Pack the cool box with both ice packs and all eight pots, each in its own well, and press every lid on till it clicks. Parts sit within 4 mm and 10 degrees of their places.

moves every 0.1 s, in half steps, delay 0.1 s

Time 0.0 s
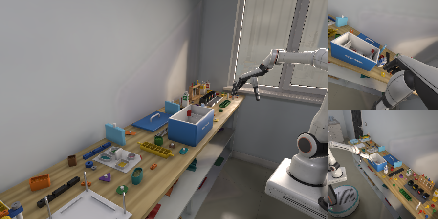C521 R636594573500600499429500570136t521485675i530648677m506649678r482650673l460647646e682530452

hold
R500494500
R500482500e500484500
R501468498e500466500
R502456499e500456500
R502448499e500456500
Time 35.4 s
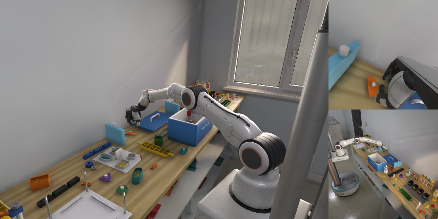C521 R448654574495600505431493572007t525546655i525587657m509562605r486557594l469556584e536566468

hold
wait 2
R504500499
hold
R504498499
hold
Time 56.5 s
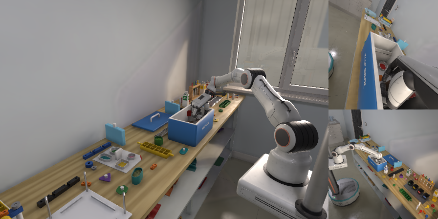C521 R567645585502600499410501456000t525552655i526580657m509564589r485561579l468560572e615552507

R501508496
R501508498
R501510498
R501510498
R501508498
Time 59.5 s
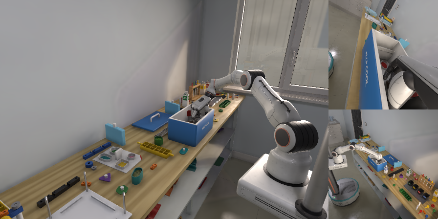C521 R567649585502600499410501456010t524544655i525589657m509562605r486557593l469556584e615553508

R486422484
R468402466
R447402446499504502500
R427424426498508501500
R413450411498510501500
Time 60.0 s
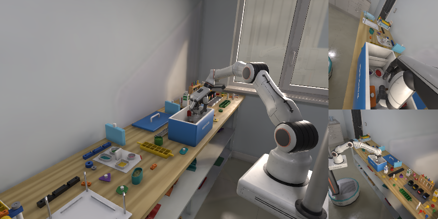C521 R561630579501600500409501458010t524544655i525589657m509561605r486557594l470556584e613541500

R406472405499512502500i500499500
R404486404499516502500t500501500
R405494403499518502500t500504499i500496499m500500498r500500498l501500499
R404498404499518504500t500501499i500498499m500501500r500499500l501500500
R404498404499518504500t500503499i500496498m500500499r500500498l500500499
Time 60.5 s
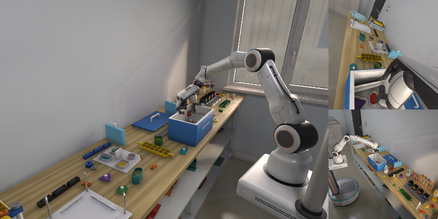C521 R533623552501600498404501471007t524546654i525587656m509561604r486557593l470556584e606523479

R405498403501520504500t500500501i500500501m500500502r500500501l500500501
R405498403501520504500t500501500i500498500m500500501r500501500l501500500
R405498403500520506500t500499501i500501501r500500501l501500501
R404498404500520506500l500500501
R404498404501522504500
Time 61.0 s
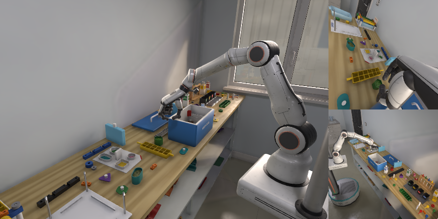C521 R509623529499600498401499488006t524547654i525586656m509561605r486557593l470556584e602517466

R404498406501522504500m500500501
R404498404501522504500
R404496404502522507500
R406496405502522507500
R409498410501520504500
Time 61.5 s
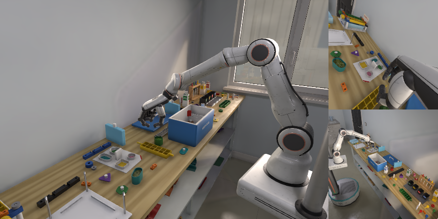C521 R480622501497600499401497510007t524546655i525587657m509561606r486557594l469555585e594515452

R412498415501518504500
R417496418501516504500
R419498417501516504500
R417510418503516505500
R415524418503516505500
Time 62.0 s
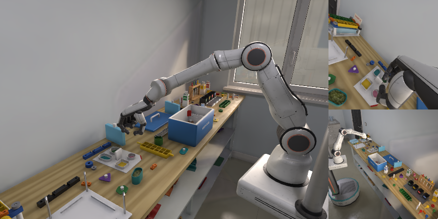C521 R459622481496600500403496525007t524546655i525587657m509561606r486557594l469555585e586519446

R420548421501516502500
R428572430501516502500
R446594447501514504500
R466604466501512504500
R483590485501508504500
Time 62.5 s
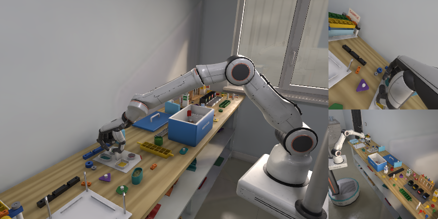C521 R438641461495600502408495540007t524546655i525587657m509561606r486557594l469555585e565534439

R495568496
R499536502
R503512503
hold
hold
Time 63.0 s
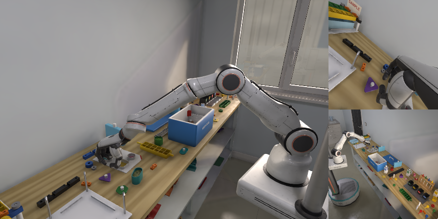C521 R436653459493600502410493542007t524546655i525587657m509561606r486557594l469555585e562539438

R502498501
hold
R504498501
R505498504
R505498505
hold
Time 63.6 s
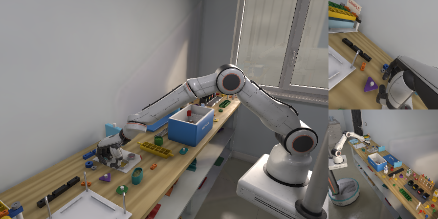C521 R436653460493600502410493542007t524546655i525587657m509561606r486557594l469555585e562539439

hold
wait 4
R497510487502502501500
R492522475
R492532471
R492534477500502500500
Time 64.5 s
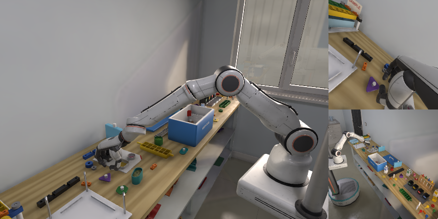C521 R435657457494600503410493543007t524546655i525587657m509561606r486557594l469555585e559542437

R496534486
R500526494
R501512498
hold
hold
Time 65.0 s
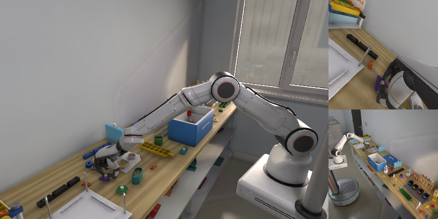C521 R434664454494600503410493544007t524546655i525587657m509561606r486557594l469555585e557545436

Rt500503500i500497500
R504498501t500505500i500495500
Rt500505500i500495500
Rt500504500i501494500
Rt500499500i501494500
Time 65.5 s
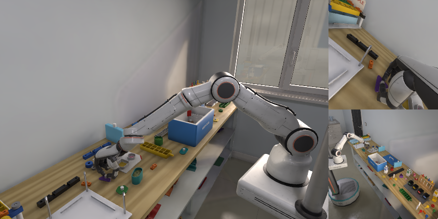C521 R434664454494600503410493544000t524551655i525583657m509561606r486557594l469555585e557545436

Rt500500499i500498499m500500499l501500499
Rt500503497i500498497m500500496r500501497l501500497
Rt501504498m500499495r500500496l501500496
R502496501t501505498i501496498m500500495r500500496
R502492501t501504499m500500496r500500496l500501497
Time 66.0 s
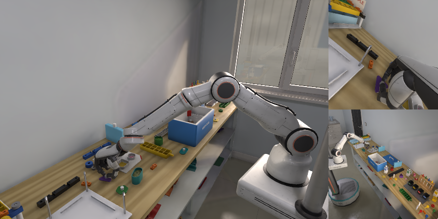C521 R434664454494600503410493544000t524551654i526581656m509561600r486557590l470556581e557545436

R502486501m500501496r500501496l500501497
R504482499i500497499m500501497l500501497
R504478499m500501498r500501498
R502482499
Rt501504499i501496499m500500498r499501498l501501499
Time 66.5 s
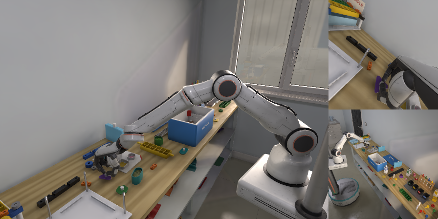C521 R434660454494600503410493544000t525551654i526580656m509562596r486558586l469557577e558543436

Rt501505498i501496498m500500497r499501497l500501498
hold
R504494501t501507497i501494497m500501497r500501497l500501497
R504470501
R504440501i501495498m500501497r500502497
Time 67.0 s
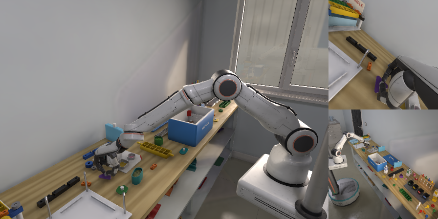C521 R434660454494600503410493544000t525551654i526580657m509563592r486559582l469559574e558543436

R505406504
R510386507
R519376522
R531380538
R547396561
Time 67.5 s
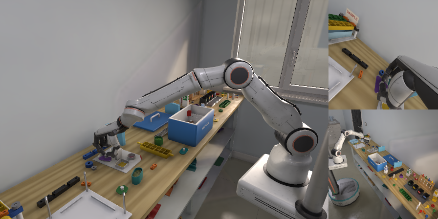C521 R437630459493600504410492544000t525552654i526580657m509564590r486561580l469559573e570529437

R561420579501502498500
R570450597
R576470605
R578488605
R578494607
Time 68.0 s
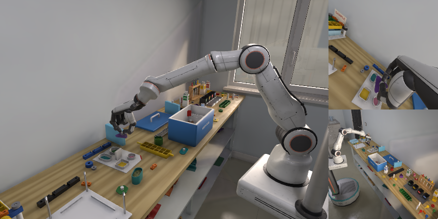C521 R455617483493600504411492544000t525552654i526580657m509564590r486561580l469559573e585518444

R580498608
R580498608498502499500
R578498605
R578500605501502498500
R578498607
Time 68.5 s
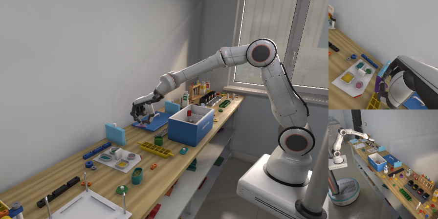C521 R476617512493600503411493545000t525552654i526580657m509564590r486561580l469559573e595515452

R580500608
R578498607
R578498605
R577498603
R574500598502502499500
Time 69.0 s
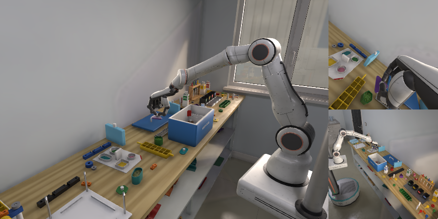C521 R497617541493600503411493546000t525552654i526580657m509564590r486561580l469559573e601515461

R559500579
R544498558
R523500529
R510498509
R502498499
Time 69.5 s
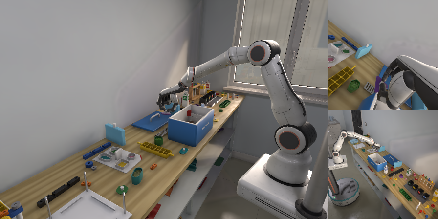C521 R506617554493600503412493546000t525552654i526580657m509564590r486561580l469559573e603517466

hold
hold
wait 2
R501498496
hold
hold
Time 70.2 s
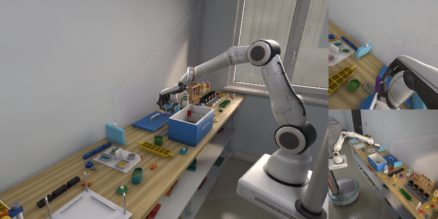C521 R506617554494600504412493546000t525552654i526580657m509564590r486561580l469559573e603517466

hold
B501498500
B504492500
B509483500
B514473500
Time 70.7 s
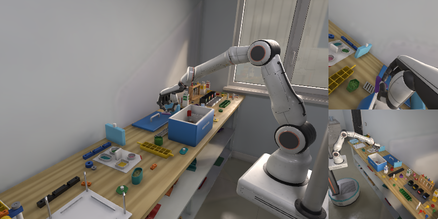C521 R507617557494600504412493546000t525552654i526580657m509564590r486561580l469559573e604517470

B518465500
B522458500
R504498501498500501500 B524452500
B527446499
B529443499
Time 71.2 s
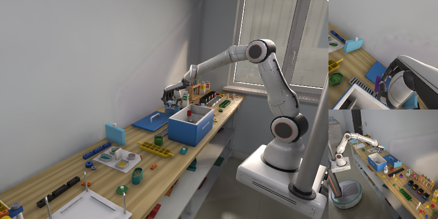C521 R516617583494600503412493547000t525552654i526580657m509564590r486561580l469559573e612517495

B531440500
R502500501 B531440500
B531440499
B531441499
B529444500
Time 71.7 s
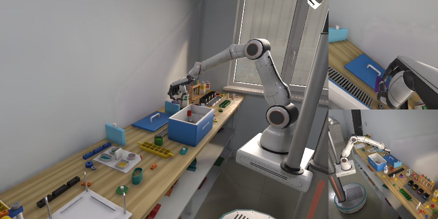C521 R527618618493600503412493547000t525552654i526580657m509564590r486561580l469559573e623517530

B526448500
B524454500
B521460500
Rt502506498l500500499 B516469500
B512476500
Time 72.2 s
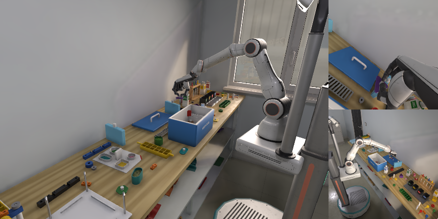C521 R535618644493600502412493547000t525552655i526580657m509564590r486561580l469559573e631517555

B507485500
R501496496502500499500t501504498i500496498m500500501r500500501l501500501
R501498496m500499503r500499502l501499502
Rm500499504r500499503l501499503
hold
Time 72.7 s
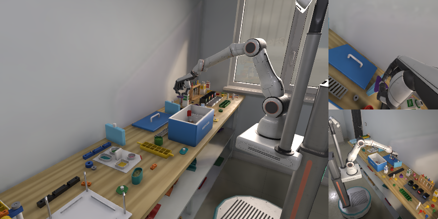C521 R537617647494600504412493546000t526552655i526580657m509563593r486560582l469558574e633517559

hold
Rt501505498i501495498m500500499l501500500
Rt501506497i501494497m500501498r500501498l501501499
hold
Rm500501497r500501497l500501498
hold
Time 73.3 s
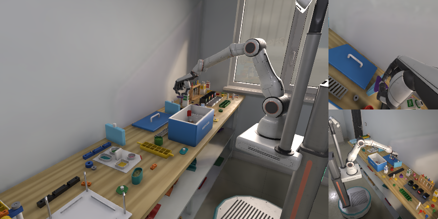C521 R537617647494600504412493547000t526552655i526580657m509564592r486561582l469559574e633517559

R504498501
R517498519
R532498542
R550498566
R562496584500498500500
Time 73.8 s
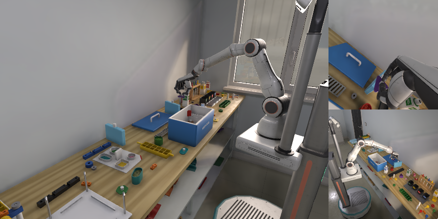C521 R540617651494600504412493547000t526552655i526580657m509564590r486561580l469559573e633517561

R570498592
R571498595500498500500
R571498595500498500500
R571498595500498500500
R571500595502496501500
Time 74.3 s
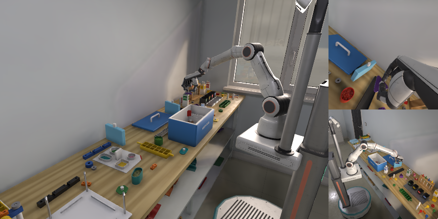C521 R559617678494600503411493545000t526552655i526580657m509564590r486561580l469559573e638527578

R571504595
R568516592500498500500
R566530589500498500500
R559554579502498501500
R550572566502498501500
